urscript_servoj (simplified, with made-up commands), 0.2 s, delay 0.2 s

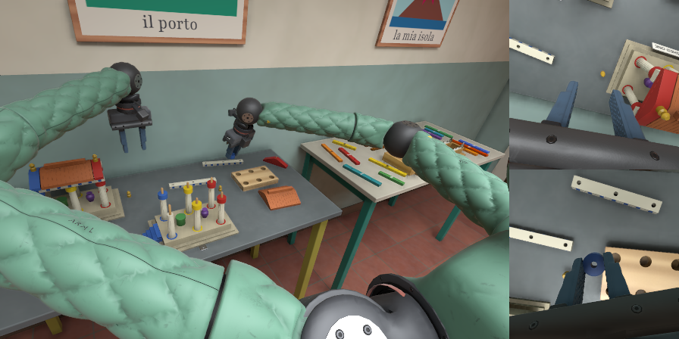R joints 91 6 -88 78 -102 76 -141, 873 244 122, 29 19 -94, 56 -83 0, 25. L joints 119 67 -114 92 101 -92 43, 776 569 211, 0 0 -100, -34 94 0, 42. Torso joints 469. Camera -58 411 651, 82 -23 -53, -21 -97 9
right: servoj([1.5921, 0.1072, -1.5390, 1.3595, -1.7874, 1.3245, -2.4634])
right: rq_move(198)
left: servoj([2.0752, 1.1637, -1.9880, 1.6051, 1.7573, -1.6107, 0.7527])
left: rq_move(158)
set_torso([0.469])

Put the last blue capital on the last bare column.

right: servoj([1.6261, 0.0588, -1.5155, 1.4716, -1.7549, 1.3625, -2.4177])
right: rq_move(255)
